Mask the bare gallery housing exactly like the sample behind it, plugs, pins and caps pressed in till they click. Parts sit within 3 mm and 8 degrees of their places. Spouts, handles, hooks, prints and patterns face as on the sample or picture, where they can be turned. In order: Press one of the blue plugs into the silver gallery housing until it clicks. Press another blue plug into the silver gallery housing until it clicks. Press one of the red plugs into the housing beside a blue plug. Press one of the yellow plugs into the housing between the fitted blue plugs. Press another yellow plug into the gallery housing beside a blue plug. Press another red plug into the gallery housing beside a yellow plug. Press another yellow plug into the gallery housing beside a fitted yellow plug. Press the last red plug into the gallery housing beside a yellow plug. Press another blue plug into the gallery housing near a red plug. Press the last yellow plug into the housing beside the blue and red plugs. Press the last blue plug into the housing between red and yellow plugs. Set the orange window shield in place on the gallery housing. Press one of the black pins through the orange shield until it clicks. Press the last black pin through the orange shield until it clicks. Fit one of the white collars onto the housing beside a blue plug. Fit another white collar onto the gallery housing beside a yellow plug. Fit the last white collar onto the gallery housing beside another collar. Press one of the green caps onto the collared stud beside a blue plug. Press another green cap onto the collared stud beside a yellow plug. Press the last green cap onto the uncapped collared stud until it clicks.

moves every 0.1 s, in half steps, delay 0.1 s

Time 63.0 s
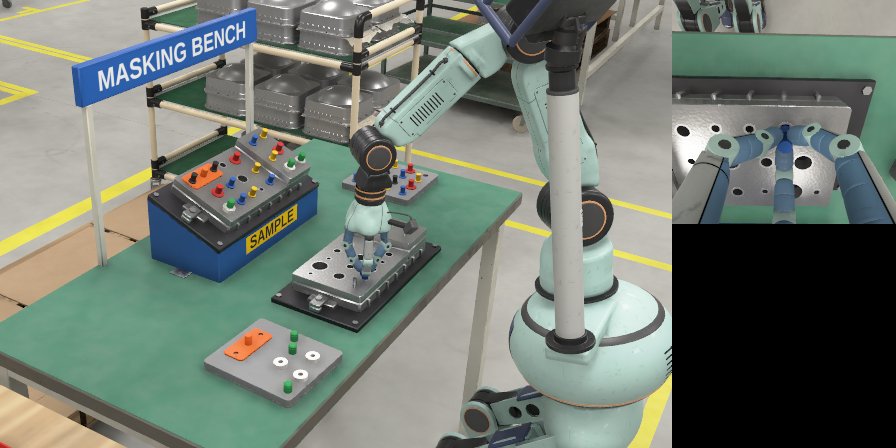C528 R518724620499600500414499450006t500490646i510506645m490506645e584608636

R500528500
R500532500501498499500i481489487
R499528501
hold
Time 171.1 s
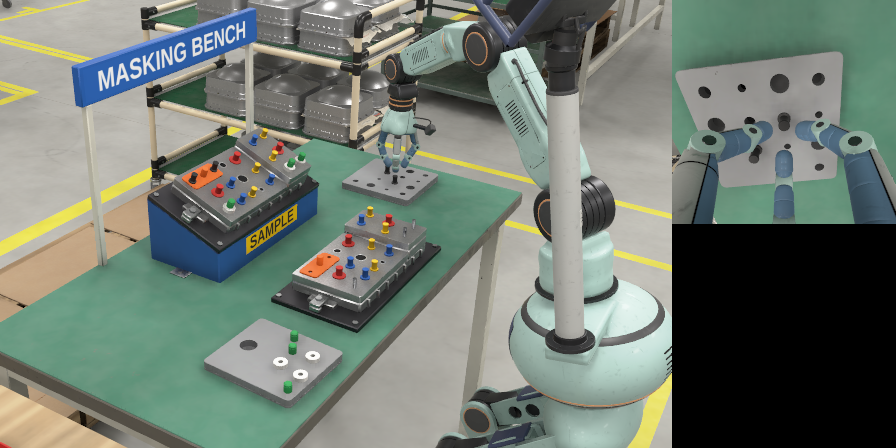C528 R543725752500600500408500462026t500479646i518511646m482511646e581626682

R500502500
hold
hold
R500514500
R501528501t500504500i496498500m504498500
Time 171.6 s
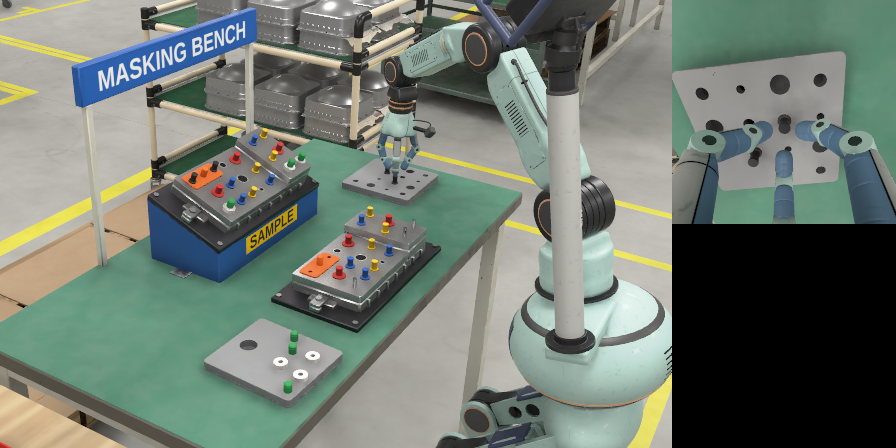C528 R543726752500600500408500462026t500479646i518511646m482511646e581627683

R501534501
R500532500t500504500i496498500m504498500
R500520500t500504500i496497500m504498500
Rt500504500i496497500m504498500
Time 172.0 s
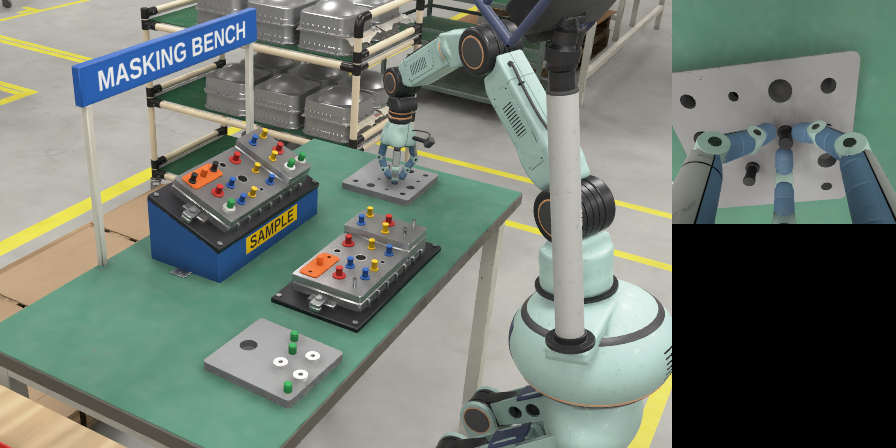C528 R544733752500600500408500462018t500483646i514509647m485509646e580629685

Rt500504500i496497500m504497500
Rt500504500i496498500m504497500
Rt500504500i499500500m500499500
R500498500t500501499i497499498m503498498
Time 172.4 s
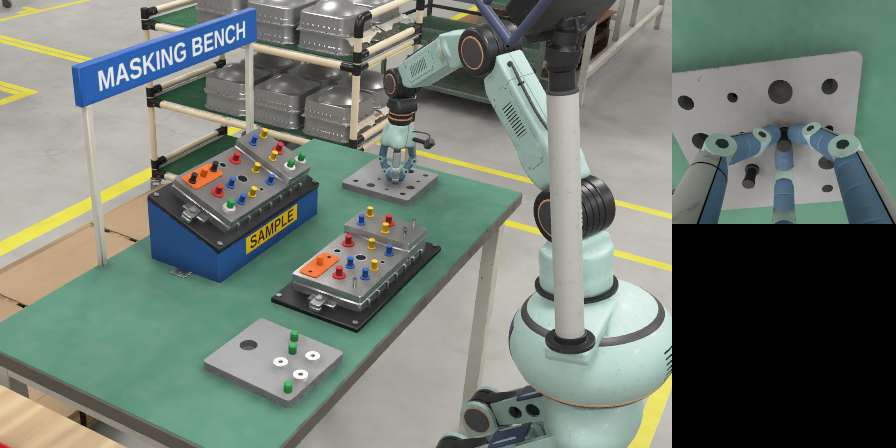C528 R544733752500600500408500462010t500488647i512506647m488507647e580629685

R500486500t500504498i492496496m507496496
R500468500t500507496i489493493m511494493
R499444496500498500500t500508496i488493494m512494494
R496426487i489494494m511494494
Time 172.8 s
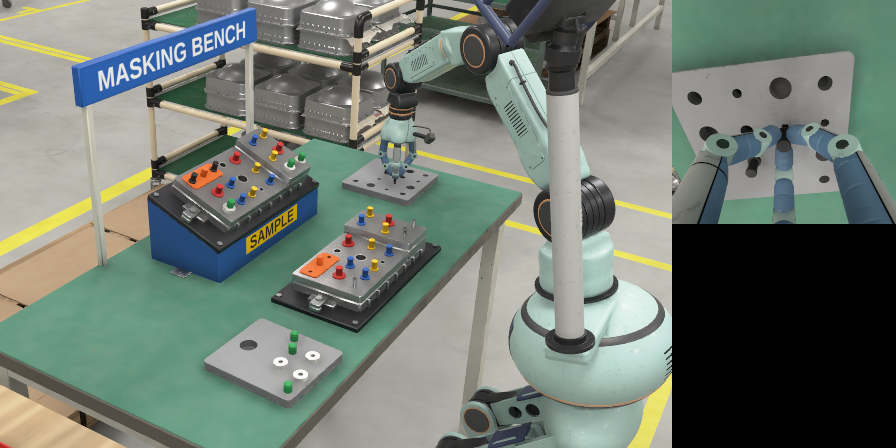C528 R544728752500600500408500461008t500488646i510505646m490506646e581628684

R489414472500496500500
R481412453500492500500
R474430432500492500500
R467446414499492499500
